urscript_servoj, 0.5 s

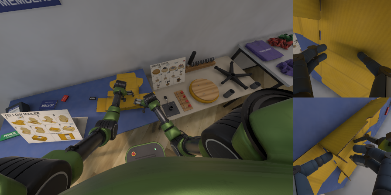R joints -18 -2 96 -2 -83 -46, 509 -21 64, 42 60 -68, 21 67 71, 40, tips 0 -28 128, 12 29 130, -12 29 130. L joints -15 24 62 -16 -86 -65, 614 52 36, 16 -41 -90, -8 90 -43, 69, tips 0 44 143, 12 -42 144, -12 -42 144. Torso joints 695. Base. Camera 93 -15 903, 48 -10 -87, -20 -98 0
servoj([-0.3153, -0.0338, 1.6727, -0.0317, -1.4529, -0.8022]) # right
rq_move(175) # right
set_thumb([0.000, -0.028, 0.128]) # right
set_index([0.012, 0.029, 0.130]) # right
set_middle([-0.012, 0.029, 0.130]) # right
servoj([-0.2685, 0.4148, 1.0822, -0.2749, -1.5059, -1.1290]) # left
rq_move(116) # left
set_thumb([0.000, 0.044, 0.143]) # left
set_index([0.012, -0.042, 0.144]) # left
set_middle([-0.012, -0.042, 0.144]) # left
set_torso([0.695])
set_base([0.000, 0.000, 0.0000])

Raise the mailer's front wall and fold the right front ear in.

servoj([-0.3127, -0.1318, 1.8478, -0.0670, -1.5179, -0.9388]) # right
rq_move(176) # right
set_thumb([0.000, -0.027, 0.129]) # right
set_index([0.012, 0.030, 0.130]) # right
set_middle([-0.012, 0.031, 0.130]) # right
servoj([-0.2602, 0.4110, 1.0449, -0.2293, -1.4634, -1.1305]) # left
rq_move(108) # left
set_thumb([0.000, 0.047, 0.145]) # left
set_torso([0.694])
set_base([0.000, 0.000, 0.0010])
